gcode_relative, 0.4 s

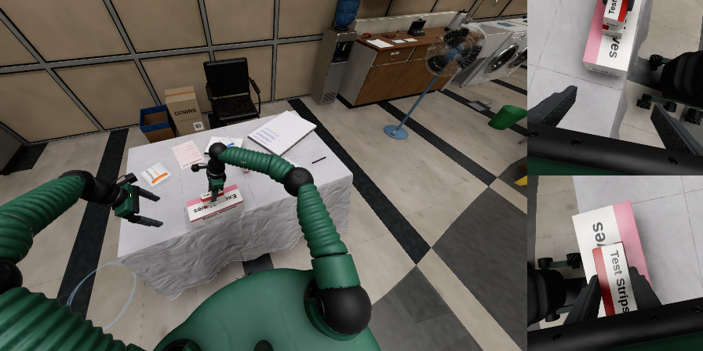R 598 52 141, -2 31 -95, 100 7 0, 40. L 548 262 215, 3 -36 -93, -100 -8 0, 110. Base. Camera 106 -24 848, 58 -21 -79, -34 -94 0

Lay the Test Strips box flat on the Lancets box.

T1 G91 G1 X-0.5 Y0.2 Z-5.2 A0.0 B0.0 C0.0 S30.9
